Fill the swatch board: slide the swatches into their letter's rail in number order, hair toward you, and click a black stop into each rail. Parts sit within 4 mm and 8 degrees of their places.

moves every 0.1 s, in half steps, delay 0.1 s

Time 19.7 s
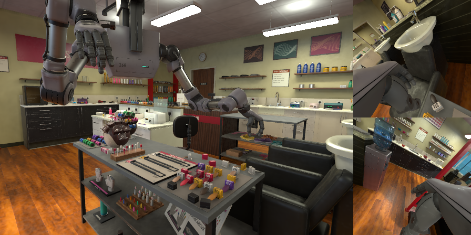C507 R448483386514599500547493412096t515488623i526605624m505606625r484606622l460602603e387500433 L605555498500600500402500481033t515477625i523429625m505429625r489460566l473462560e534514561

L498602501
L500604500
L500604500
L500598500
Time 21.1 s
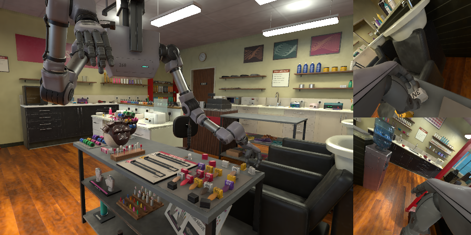C507 R448482386514599500547493412096t515488623i526605624m505606625r484606622l460602603e387500433 L604596498500600500402500481033t515477625i523429625m505429625r489460566l473462560e522522546

L503520501
L503520501i500505500m500504500
L500512500t500497500i500505500m500504500
L500506500499500498500i500505500m500504500
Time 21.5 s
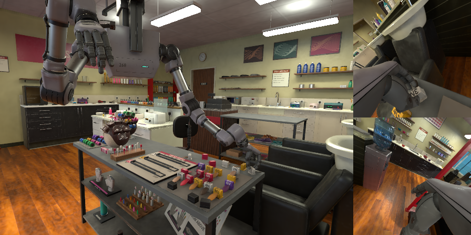C507 R448482386514599500547493412096t515488623i526605624m505606625r484606622l460602603e387500433 L605599499500600500402500481022t515470624i522434625m505433625r489460566l473462560e523521544

Lt500497500i500505500m500504500
Lt500497500i500505500m500504500
Lt500499500i500501500m500504500
Lt500502500m500504500
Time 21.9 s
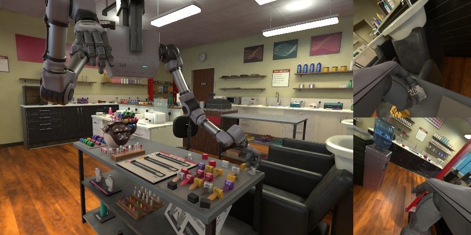C507 R448482386514599500547493412096t515488623i526605624m505606625r484606622l460602603e387500433 L605600499501600500402501481015t515468624i522439626m505438625r489460566l473462560e523522544

L500498500t500499500i500502500m500499500
L498484501502502499500t501490498i499506499m500502499r500500499l500500499
L496470501502504499500t501482494i499509497m500505497r500500497l500500497
L483454505502516499500t502479493i499511496m500509496
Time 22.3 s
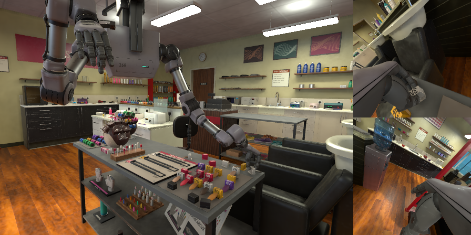C507 R448482386514599500547493412096t515488623i526605624m505606625r484606622l460602603e387500433 L605599499501600500402501481014t515469624i522440626m505439625r489460566l473462560e522522545

L462446508501532497500t502481493r500500497
L437456514502550495500i499512496m500510496r500500497l500500498
L419472519502562495500l500500498
L411488520502570495500r500500497l500500498
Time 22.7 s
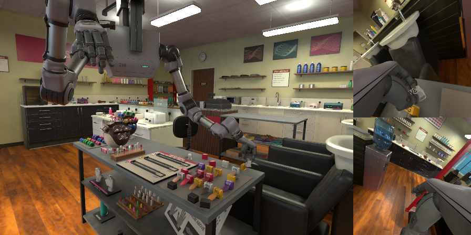C507 R448482386514599500547493412096t515488623i526605624m505606625r484606622l460602603e387500433 L597589500504600501400503503011t515466624i522440626m505440625r489460562l473462557e518522561

L414496521502572493500r500499497l500500498
L412500522499574492500
L408502523499574492500r500499497l500499498
L408502523498574494500
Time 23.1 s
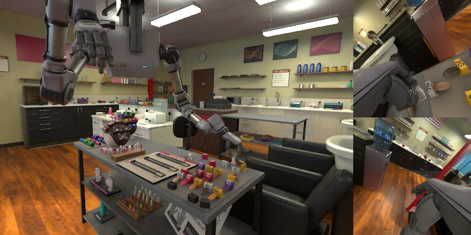C507 R448482386514599500547493412096t515488623i526605624m505606625r484606622l460602603e387500433 L579587505509600500415508553011t515467624i522441626m505440625r488459559l473462554e509518583

L411502520496572495500
L412502522495572493500r500499499l500499498
L413502524493572494500
L413502524494574496500
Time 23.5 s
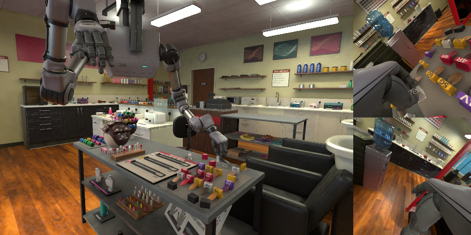C507 R448482386514599500547493412096t515488623i526605624m505606625r484606622l460602603e387500433 L560587509513599492454513588011t515467624i522441626m505440625r488458556l473461552e504510597

L414500523494574496500
L414500523493574498500
L414500523493574498500
L413500524492574501500
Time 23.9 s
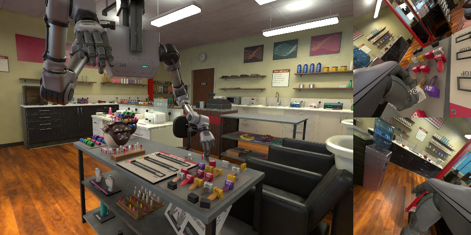C507 R448482386514599500547493412096t515488623i526605624m505606625r484606622l460602603e387500433 L541587514510598482506517598011t515467624i522441626m505440625r488458556l472461551e509501607

L414502521493572503500
L423510517493568503500
L435518515493558503500
L454522509495540504500
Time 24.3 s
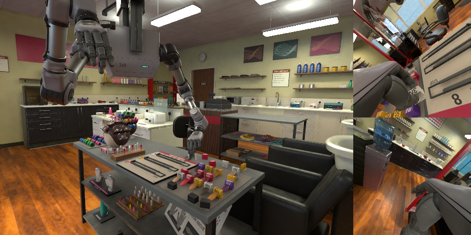C507 R448482386514599500547493412096t515488623i526605624m505606625r484606622l460602603e387500433 L522588518499597474555522581011t515467624i522441626m505440625r488458556l472461551e516496608

L472524507497524503500
L488520503499512503500
L498510501
hold
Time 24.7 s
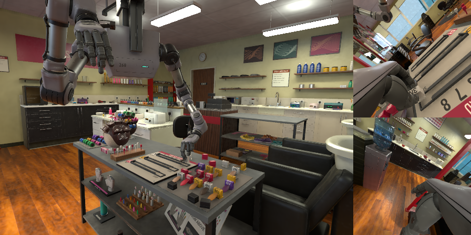C507 R448482386513599500547493412096t515488623i526605624m505606625r484606622l460602603e387500433 L515592519492596472570525567011t515467624i522441626m505440625r488458556l472461551e513501605

hold
hold
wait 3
L503512501504500505500
L503520503509500512500t503481494m500508497r500499500l500499500
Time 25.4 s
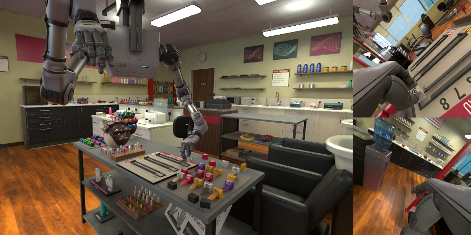C507 R448482386514599500547493412096t515488623i526605624m505606625r484606622l460602603e387500433 L515593520492596473570525567011t515467624i522441626m505440625r488458556l472461551e513502604

L503514507
L500506511505498502500
L498504505514498497500
L495506493526498494500
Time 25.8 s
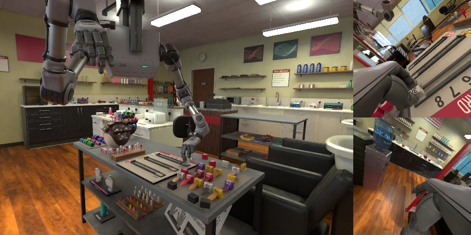C507 R448482386514599500547493412096t515488623i526605624m505606625r484606622l460602603e387500433 L515596521487596477568526569011t515467624i522440626m505440625r488457556l472460551e513503602

L493508488533498491500
L492508490532498489500
L487504501520500492500
L484502513
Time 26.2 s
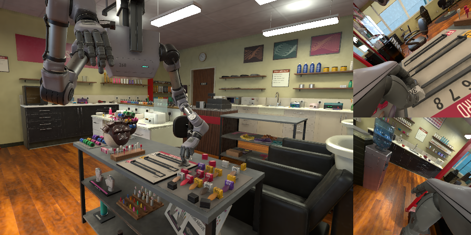C507 R448482386514599500547493412096t515488623i526605624m505606625r484606622l460602603e387500433 L514597520492600497568507573011t515466624i522440626m505440625r488457556l472460551e504510598

L477502522
L472502526
L474502526
L480502521
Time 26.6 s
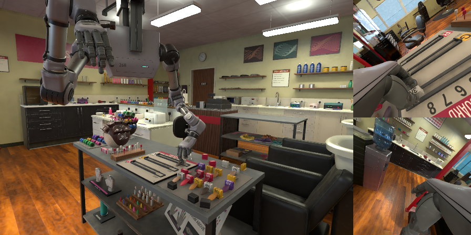C507 R448482386514599500547493412096t515488623i526605624m505606625r484606622l460602603e387500433 L510597524494600501568503573011t515467624i522440626m505440625r488457556l472460551e499509600

L487502511
hold
hold
hold
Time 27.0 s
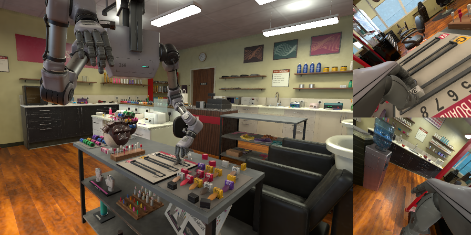C507 R448482386514599500547493412096t515488623i526605624m505606625r484606622l460602603e387500433 L507597526494600501568503573011t515467624i522440626m505440625r488457556l472460551e497508602

Lt502490497i499506498m500504498
L500500500t499500500i500501500m500501500
L500490500t500501500i500499500m500499500
L502480495
L508476477t500500499i500499500m500499500
L517476455499498498500i500499500m500499500
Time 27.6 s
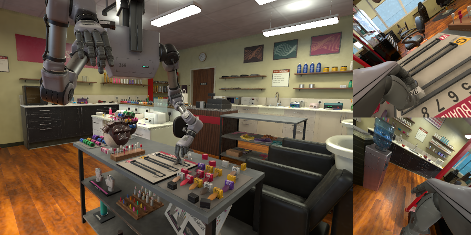C507 R448482386514599500547493412096t515488623i526605624m505606625r484606622l460602603e387500433 L507595526494600501568504573015t515469625i522439626m505439625r488457556l472460551e498507603

L527486427t500505500i501494500m500495500r500502504l500501503
L534496407499498498500t500508501i501491500m500492500r500503506l500501504
L538500399m500492500r500503507l500501504
L538500399499498498500r500501505l500501504
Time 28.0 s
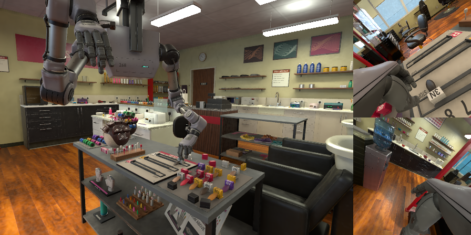C507 R448482386514599500547493412096t515488623i526605624m505606625r484606622l460602603e387500433 L513592512495600500567503574023t515472624i522434626m505434625r488459559l472461554e499514593

L538500399501498497500t500502500m500498500r500500504l500501504
L538500395500498496500l500501503
L537498397l500501502
L536498402499498498500r500500501
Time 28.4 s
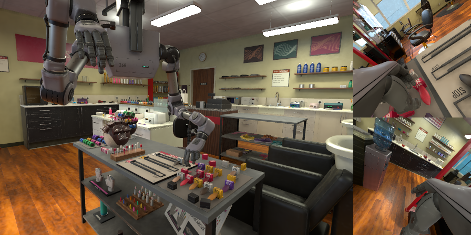C507 R448482386513599499547493412096t515488623i526605624m505606625r484606622l460602603e387500433 L521592489497600501567502575032t515476625i523430626m505430625r489460565l473462558e500524571

L539500398499498498500
L539500397500498496500
L535498402500498496500
L533498405499498496500
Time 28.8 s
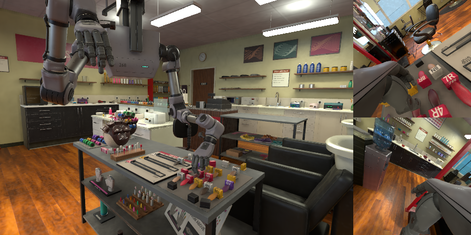C507 R448482386514599499547493412096t515488623i526605624m505606625r484606622l460602603e387500433 L529592468498600501566501575032t515477625i523430626m505430625r489460566l473462559e503527548

L530502424
L521506444499498498500
L512512470
L506514487
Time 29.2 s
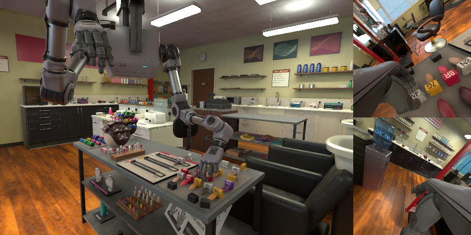C507 R448482386514599499547493412096t515488623i526605624m505606625r484606622l460602603e387500433 L535593451499600500565500576032t515477625i523430626m505430625r489460566l473462559e508525530

L501512497
hold
L500502500
hold
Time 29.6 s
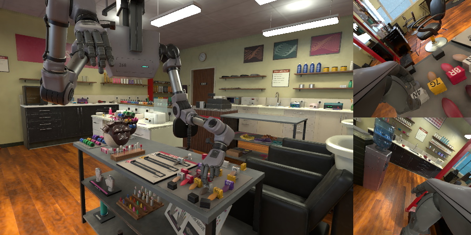C507 R448482386514599500547493412096t515488623i526605624m505606625r484606622l460602603e387500433 L536595449500600500565500576032t515477625i523430626m505430625r489460566l473462559e508524527

hold
hold
L500512500t500495500i499506500m500504500
L498522501t500494500i499507500m500505500
L498520501499502498500t500494500i499508499m500505500
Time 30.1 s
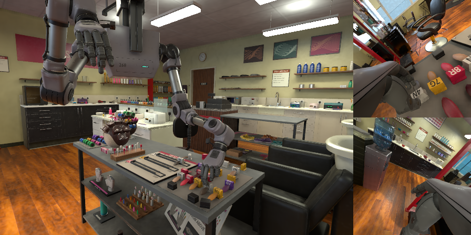C507 R448482386514599500547493412096t515488623i526605624m505606625r484606622l460602603e387500433 L536596449500600500565500576030t515476625i522431626m505430625r489460566l473462559e508524527

L500512500t500495500i499508499m500505500
L500506500500500500500t500495500i499507500m500505500
Lt500495500m500505500
L500500500t500500499i500500499m500505500
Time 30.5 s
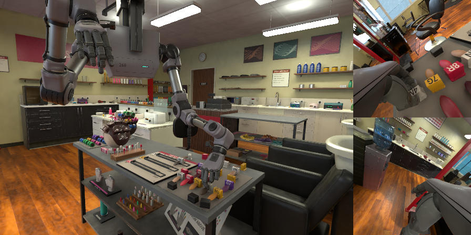C507 R448482386514599500547493412096t515488623i526605624m505606625r484606622l460602603e387500433 L536599449500600500565500576016t515469625i522440626m505437625r489460566l473462559e508524526

Lt500500499i500499499m500505500
Lt500496499i500504499m500501500
L500498500t501487497i499508498m500503498r500500499l500500499
L500486500t502480494i499511497m500505496r500500497l500500498
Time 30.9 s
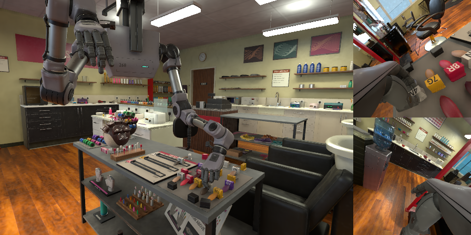C507 R448482386514599500547493412096t515488623i526605624m505606625r484606622l460602603e387500433 L536599449500600500565500576015t515470625i522440625m505441626r489460566l473462559e508524526

L501470502t503476492i499513496m500509495l500500497
L498454512t503478493r500500497
L491446527498500501500i499513495r500500497l500500498
L483456554494502502500l500500498
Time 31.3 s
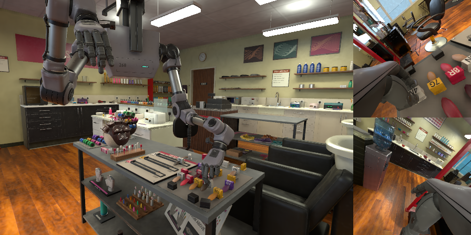C507 R448482386514599500547493412096t515488623i526605624m505606625r484606622l460602603e387500433 L536593450500600500565500576011t514467624i521441626m505441625r489460563l473462556e508525529

L478472582491504504500r500500497l500500498
L473488601489504504500
L470496609490502506500r500499497l500499498
L469500611490502506500
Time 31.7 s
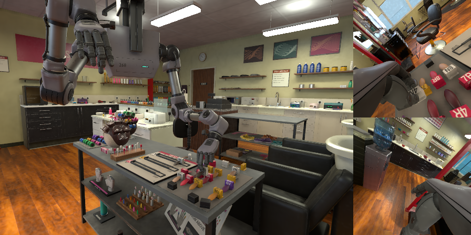C507 R448482386514599500547493412096t515488623i526605624m505606625r484606622l460602603e387500433 L531586465499600494566505575011t514467625i521442626m505441625r489460559l473462554e506527550

L470502609490504506500
L469502611487504505500i499513495r500499498l500499498
L469502611487504505500
L469502611490504506500
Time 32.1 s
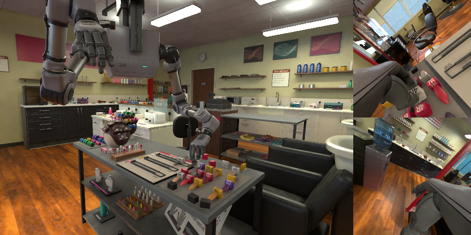C507 R448482386514599500547493412096t515488623i526605624m505606625r484606622l460602603e387500433 L524586488495599485568514572011t514467625i521442626m505441625r488459557l473461552e508520579

L471506606490504506500
L474516596490502506500
L477526584491502506500
L483530560494502502500
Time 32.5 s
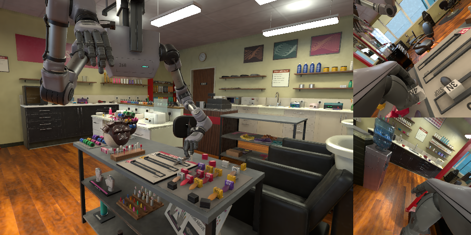C507 R448483386514599500547493412096t515488623i526605624m505606625r484606622l460602603e387500433 L518587511491597478569522569011t514467625i521442626m505441625r488458556l472461551e514505600

L490528534496502501500
L495520515
L500510504
hold
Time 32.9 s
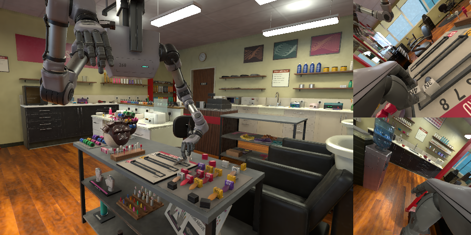C507 R448482386514599500547493412096t515488623i526605624m505606625r484606622l460602603e387500433 L515593520489596474569526568011t514467625i521442626m505441625r488458556l472461551e514502604

hold
hold
L499510498505500502500
L499518498508498503500
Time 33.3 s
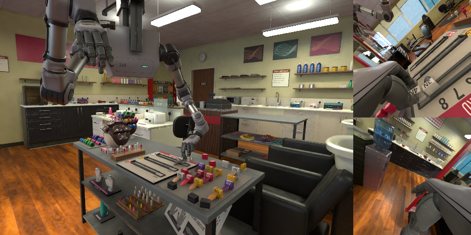C507 R448482386514599500547493412096t515488623i526605624m505606625r484606622l460602603e387500433 L515593520489596475569525568011t514467625i521442626m505441625r488458556l472461551e514502604

L501514504507498502500
L502506510504500500500
L500504504514500497500
L495506493527498492500t504479493i499514495m500508497r500499500l500499500
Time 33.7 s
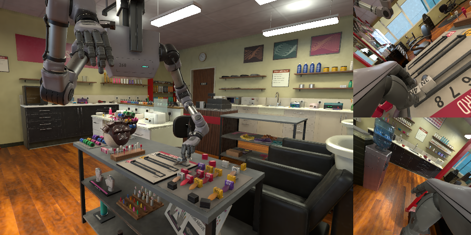C507 R448482386514599500547493412096t515488623i526605624m505606625r484606622l460602603e387500433 L515596521488597480568523569011t514467625i521441626m505441625r488458556l472461551e512504602

L493508488532498489500
L492506490530498490500
L487504501521500494500
L483502511
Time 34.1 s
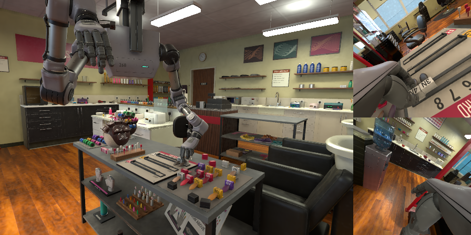C507 R448482386514599500547493412096t515488623i526605624m505606625r484606622l460602603e387500433 L514597519495600501568503573011t515467625i521441626m505440625r488457556l472460551e503511597

L478502521
L474502526
L475502525
L479502519
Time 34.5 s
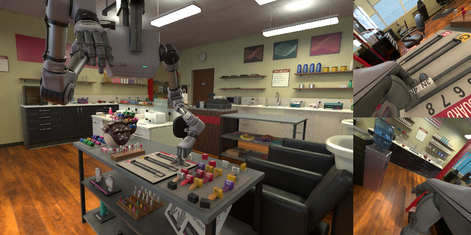C507 R448482386514599500547493412096t515488623i526605624m505606625r484606622l460602603e387500433 L509597524495600503568501573011t515467625i521441626m505441625r488457556l472460551e498510599

L489502511
L495502504
hold
hold
L500500500t502489497i499508498m500504499
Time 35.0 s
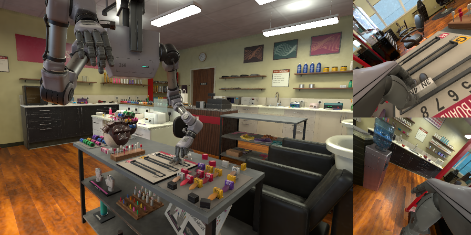C507 R448482386514599500547493412096t515488623i526605624m505606625r484606622l460602603e387500433 L507597526495600503568501573011t515467625i521441626m505441625r488457556l472460551e495509601

L500498500t499500500i500501500m500501500
L500490500t500501500i500499500m500499500
L500480500
L505476507500508500500t501500499i500499499m500499499
L511478517500518500500i500499500m500499500
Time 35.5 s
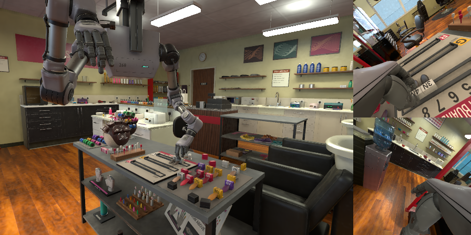C507 R448482386514599500547493412096t515488623i526605624m505606625r484606622l460602603e387500433 L507594526495600503569501573015t515469625i522440626m505439625r488457556l472460551e496508602

L522486534499536498500t500504500i501494500m500495500r500501503l500501503
L531496552497554499500t500507500i501491500m500492500r500502506l500501504
L538500563497566497500t500507500i501491499m500491500r500503507l500501504
L539500566497572497500m500495500r500502506l500501504
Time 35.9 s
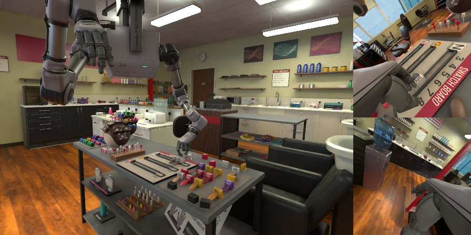C507 R448482386514599500547493412096t515488623i526605624m505606625r484606622l460602603e387500433 L512592535497600503588501548025t515474624i522433626m505433625r488459560l473461554e507503605

L538500569497572499500r500501504l500501504
L538500564497568499500
L531506552497556499500r500500502l500501502
L522512539500542500500
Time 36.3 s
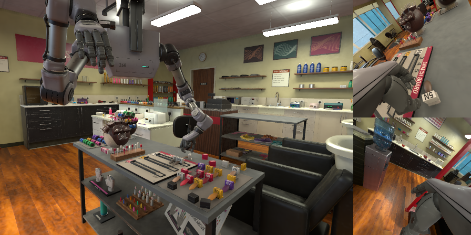C507 R448482386514599500547493412096t515488623i526605624m505606625r484606622l460602603e387500433 L521592549500600500600500498032t515477624i523429625m505430625r489460565l473462559e516500605

L511516523500524500500
L506518510500512500500
L503514503
L500508500
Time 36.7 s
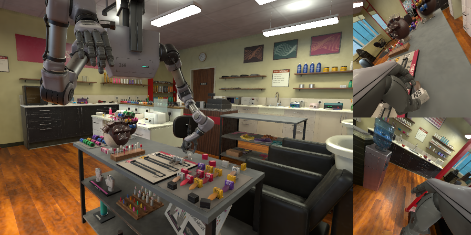C507 R448482386514599500547493412096t515488623i526605624m505606625r484606622l460602603e387500433 L523595553500600500598500482032t515477624i523429625m505430625r489460566l473463559e515502603

hold
L500502500
hold
hold
L498512501t500498500i500501500m500501500
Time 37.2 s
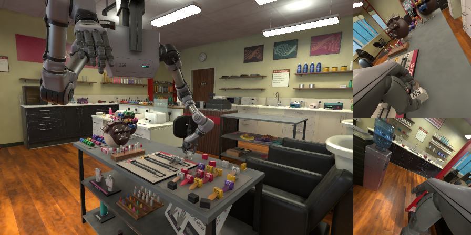C507 R448482386514599500547493412096t515488623i526605624m505606625r484606622l460602603e387500433 L523596553500600500598500482032t515477624i523429625m505430625r489460566l473463559e514503602

L497524499t500495500i500504500m500505500
L499522498
L500512500t500496500i500504500m500505500
Lt500496500i500504500m500505500
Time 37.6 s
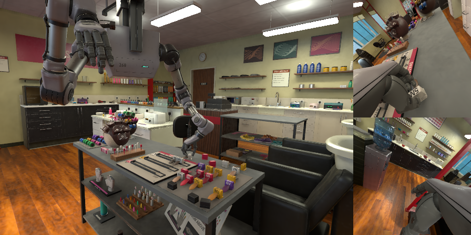C507 R448482386513599500547493412096t515488623i526605624m505606625r484606622l460602603e387500433 L523600553500600500598500482025t515473624i522432625m505434625r489460566l473463559e512506600

L500502500t500496500i500504500m500505500
Lt500496500i500504500m500505500
Lt500496500i500504500m500505500
Lt500501500i500504500m500501500
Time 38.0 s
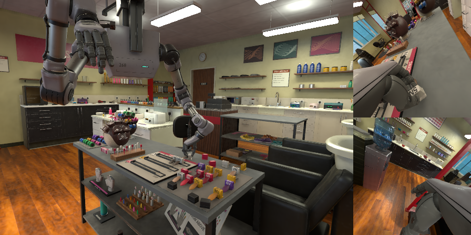C507 R448482386514599500547493412096t515488623i526605624m505606625r484606622l460602603e387500433 L523600553500600500598500482016t515469624i522437625m505439625r489460566l473463559e512506600

L500498500i500505500m500499500
L499486498t500496499i500501500m500503499
L499468496501496502500t501486497i500503499m500507498r500499498l500500499
L498448484500486504500t502479493i500506497m500510496r500500497l500500497
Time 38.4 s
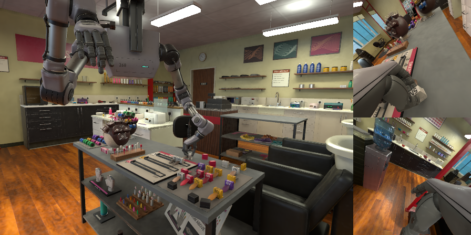C507 R448482386514599500547493412096t515488623i526605624m505606625r484606622l460602603e387500433 L523599553500600500598500482015t515470625i522440626m505440626r489460566l473463559e512505601

L496436467498472507500t502479492i499509496m500510495
L490438448496456512500t502480493i499510496m500511495r500500497
L484446433493442516500r500500497l500500498
L484468427490436517500l500500498
